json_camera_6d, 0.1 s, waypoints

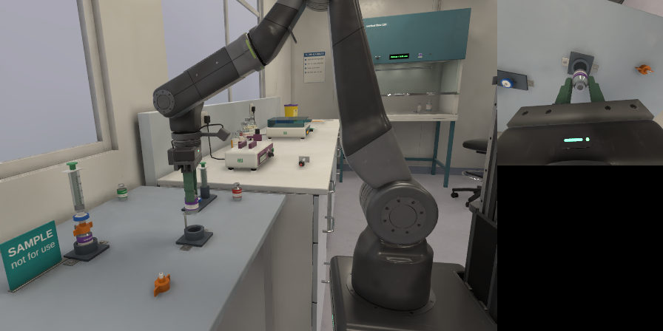R -138 70 752, 3 97 23, 0 23 -97, 30. Camera 355, -4 -97 -23
{"arm": {"position": [-0.138, 0.070, 0.752], "rotation": [0.999, -0.034, -0.004, 0.004, 0.232, -0.973], "gripper": 0.030}}

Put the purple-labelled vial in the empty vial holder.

{"arm": {"position": [-0.131, 0.079, 0.754], "rotation": [0.997, 0.068, 0.020, 0.004, 0.235, -0.972], "gripper": 0.000}}
